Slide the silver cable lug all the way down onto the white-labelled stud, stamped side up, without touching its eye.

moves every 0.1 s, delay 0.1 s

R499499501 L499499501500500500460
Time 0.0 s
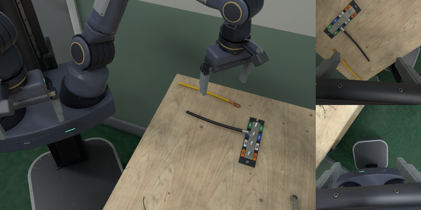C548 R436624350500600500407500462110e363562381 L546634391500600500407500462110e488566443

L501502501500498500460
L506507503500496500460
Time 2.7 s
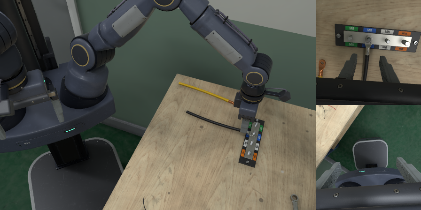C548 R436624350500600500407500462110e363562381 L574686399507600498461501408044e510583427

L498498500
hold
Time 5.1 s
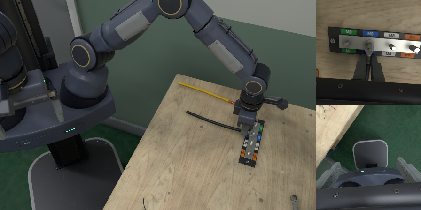C548 R436624350500600500407500462110e363562381 L575695399507600497461500408009e514588425

L499493500
L499493500500500501500
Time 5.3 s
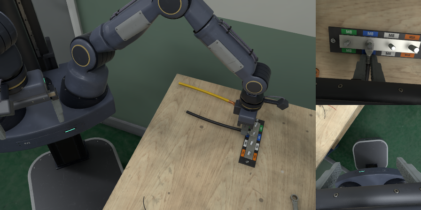C548 R436624350500600500407500462110e363562381 L575694398507600498461500408009e514588425

L499493500
L499493500500500501500
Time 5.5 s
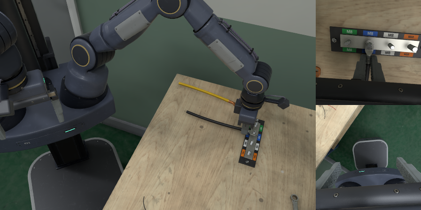C548 R436624350500600500407500462110e363562381 L575693398506600498461500408009e513587425

L499492500
L499492500
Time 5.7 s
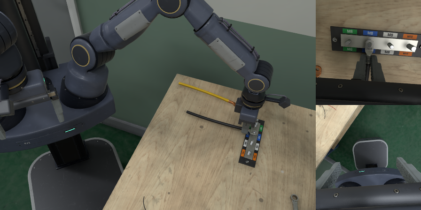C548 R436624350500600500407500462110e363562381 L575692398505600498461500408009e513587425

L499493500
L499493500500500500500
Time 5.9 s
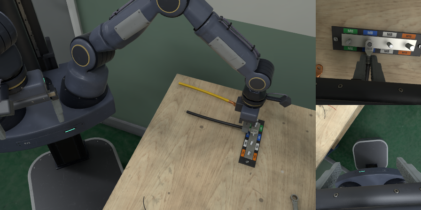C548 R436624350500600500407500462110e363562381 L575690398505600498461500408009e513587425

L498493499
L497495498501500502500
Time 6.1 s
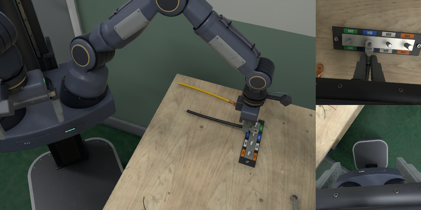C548 R436624350500600500407500462110e363562381 L575689398505600498461500408009e512586426

L495496492502500504500
L493497485502500505500
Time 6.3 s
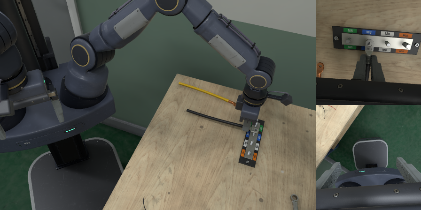C548 R436624350500600500407500462110e363562381 L575688398504600498461500408009e512586425

L491497482502500505500
L491498484502500505500
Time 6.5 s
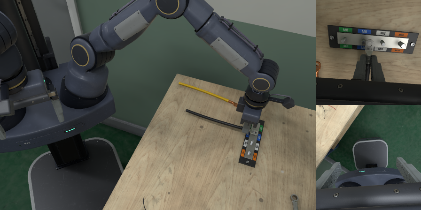C548 R436624350500600500407500462110e363562381 L573688394500600500461500408009e513587423

L494499490501500504500
L496500494
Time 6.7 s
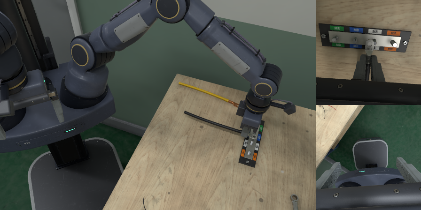C548 R436624350500600500407500462110e363562381 L572687391497600502461500408009e513589421

L498500498
hold
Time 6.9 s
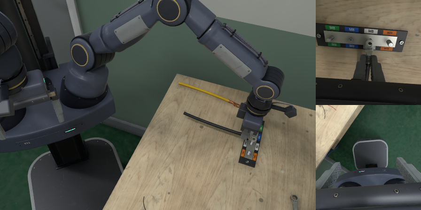C548 R436624350500600500407500462110e363562381 L571688389495600502461500408009e514590420

hold
L499499501
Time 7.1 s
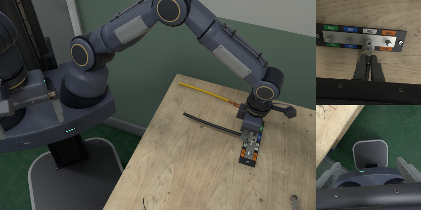C548 R436624350500600500407500462110e363562381 L571688389495600502461500408009e514590420

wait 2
L498500501499500500500
L498501501497500500500
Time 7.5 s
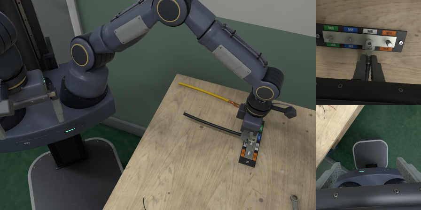C548 R436624350500600500407500462110e363562381 L571688389495600502461500408009e514590420

L499501501
L499500500
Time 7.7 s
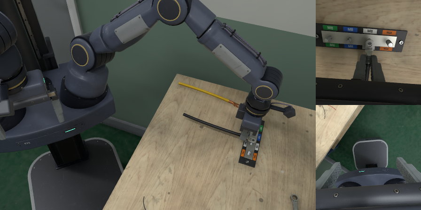C548 R436624350500600500407500462110e363562381 L571689389495600499461497408009e514590421

L498500500
L498500500
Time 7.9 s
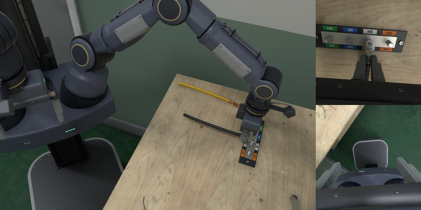C548 R436624350500600500407500462110e363562381 L571689389495600499461497408009e514590421

L498500501
hold
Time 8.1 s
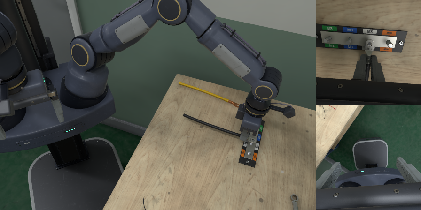C548 R436624350500600500407500462110e363562381 L571689389495600499461497408009e514590421

hold
hold
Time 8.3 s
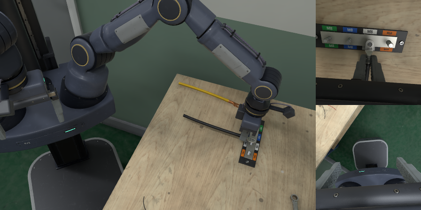C548 R436624350500600500407500462110e363562381 L571690389495600499461497408009e514590421

L499500500
hold
L499500500
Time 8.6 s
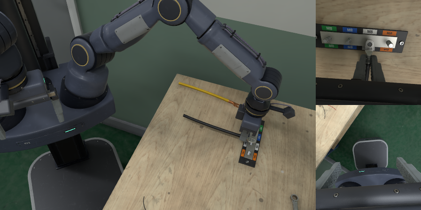C548 R436624350500600500407500462110e363562381 L571690389495600499461497408009e514590421

hold
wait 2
L499500501497500503500
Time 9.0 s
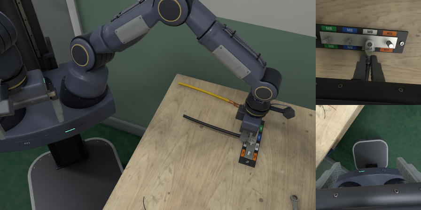C548 R436624350500600500407500462110e363562381 L571690389495600499461497408009e514590421

L499502501495499505500
L499503501
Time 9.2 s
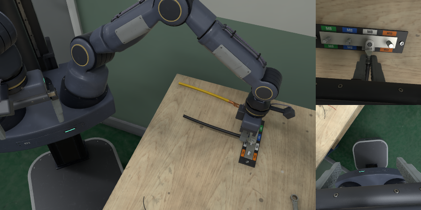C548 R436624350500600500407500462110e363562381 L571690389493600497461495408009e515591421

L499503501499500501500
L499504500500500499500
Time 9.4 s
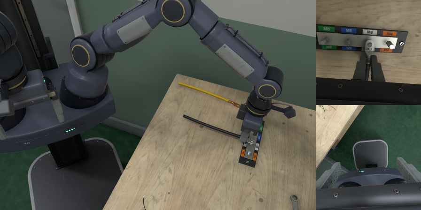C548 R436624350500600500407500462110e363562381 L571691389490599495462491408009e516592422

L499504500499500498500
L499504500499500497500
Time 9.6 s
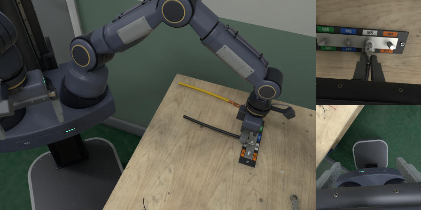C548 R436624350500600500407500462110e363562381 L571692389491599494462491408009e517592422

L499503501499500497500
L499503501499500498500
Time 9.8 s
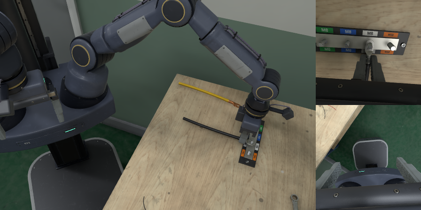C548 R436624350500600500407500462110e363562381 L571693389493600494462491408009e516592422

hold
hold
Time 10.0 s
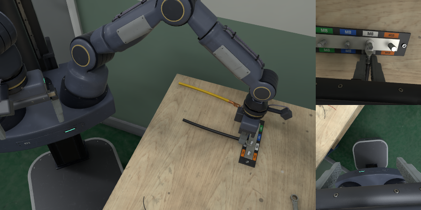C548 R436624350500600500407500462110e363562381 L571694389495600493461491408009e516591423

L499500500500500500517
hold
hold
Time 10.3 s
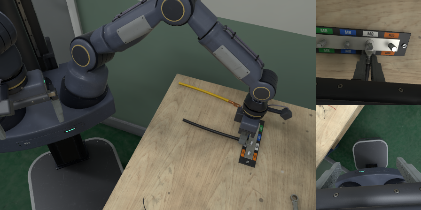C548 R436624350500600500407500462110e363562381 L571694389495600493461491408009e516591423

hold
hold
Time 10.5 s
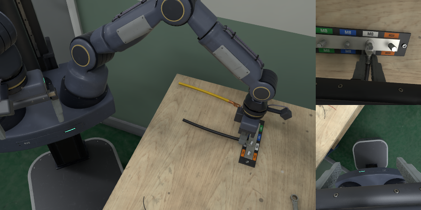C548 R436624350500600500407500462110e363562381 L571695389495600492461491408017e516592423

L498498501
hold
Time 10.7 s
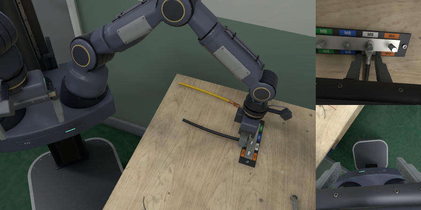C548 R436624350500600500407500462110e363562381 L571695389495600493461491408026e516592423

L499494501
L499488500
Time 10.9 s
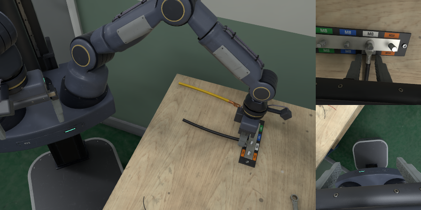C548 R436624350500600500407500462110e363562381 L571695389495600493461491408026e516591423

L497479501
L496472502
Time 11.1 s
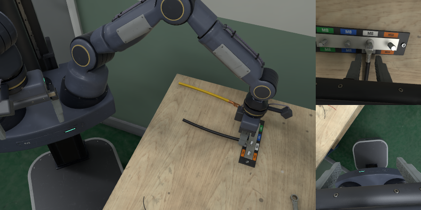C548 R436624350500600500407500462110e363562381 L571693389495600493461491408026e515591423

L494466503
L492464503
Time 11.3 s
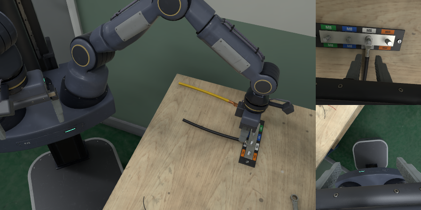C548 R436624350500600500407500462110e363562381 L570687390495600492461491408026e513588424

L491466504
L492471504
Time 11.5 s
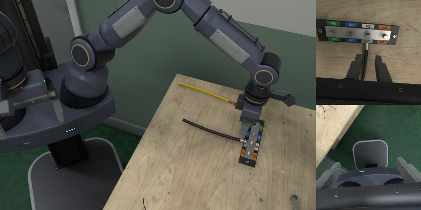C548 R436624350500600500407500462110e363562381 L569679390495600492461491408026e510584426

L494479503
L495487502
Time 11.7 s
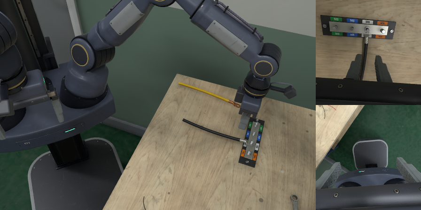C548 R436624350500600500407500462110e363562381 L567673391495600492461491408026e507581428

L497494501
L498497501
